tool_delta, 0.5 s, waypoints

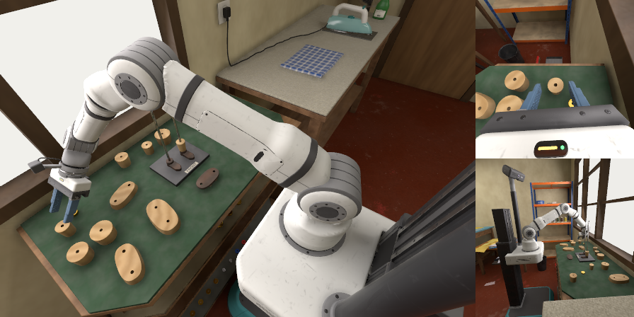R -518 587 321, -36 71 -61, -86 0 51, 55. Base. Camera 1443, -2 75 66, 100 2 0

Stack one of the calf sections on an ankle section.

R485501552500500500477
